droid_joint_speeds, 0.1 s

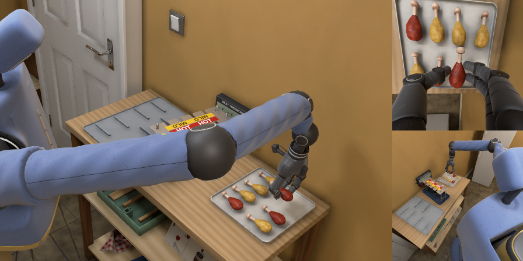R joints 111 13 -115 74 -70 31 113, 904 7 81, -5 14 -99, 78 63 5, 28, tips 0 -26 176, 15 21 177, -15 28 178. Torso joints 576. Base. Camera 501 -1097 1103, 7 81 -58, 100 -5 6

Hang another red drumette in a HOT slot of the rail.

[-0.24, 0.54, 0.59, 0.46, 0.33, 0.13, 0.51, 0.92, 0.000, 0.025, -0.007, 0.000, -0.018, -0.013, 0.000, -0.018, -0.004, 0.001, 0.000, 0.000, 0.00]
